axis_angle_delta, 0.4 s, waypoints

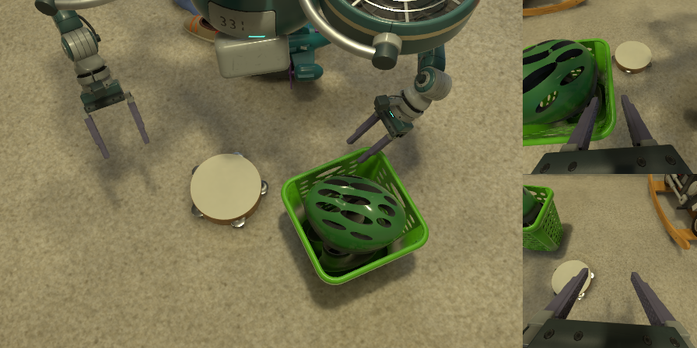R 309 -242 348, 53 37 -77, 57 -82 0, 80. L 173 255 263, 38 -52 -77, -80 -59 0, 42. Camera 726 217 1344, -38 -14 -92, -23 97 -5

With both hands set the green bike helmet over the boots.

right position: 0.0 0.0 0.0
left position: 0.6 -0.8 -4.2; rotation: 0.88 -0.12 -0.47 0.1; gripper: 0.7
